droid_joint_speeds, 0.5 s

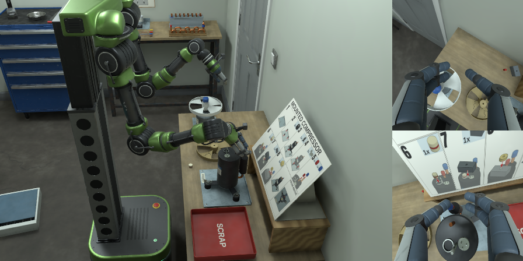R joints 25 6 115 57 -95 75, 581 -308 1061, 64 4 -76, -8 -99 -12, 26, tips 0 -22 145, 12 21 147, -12 21 147. L joints -4 4 133 20 -91 118, 542 192 1119, 47 24 -85, 46 -89 0, 29, tips 0 23 146, 12 -22 146, -12 -22 147. Torso joints 711. Base. Camera 284 -1480 2017, 6 81 -59, 100 -7 1

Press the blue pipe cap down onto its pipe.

[-0.12, -0.02, 0.16, -0.24, 0.04, 0.16, 0.79, 0.000, -0.003, 0.001, 0.000, 0.000, 0.000, 0.000, 0.000, 0.000, 0.00, -0.01, 0.01, 0.00, 0.00, 0.00, 0.77, 0.000, 0.000, 0.000, 0.000, 0.000, 0.000, 0.000, 0.000, 0.000, 0.001, 0.000, 0.000, 0.000]
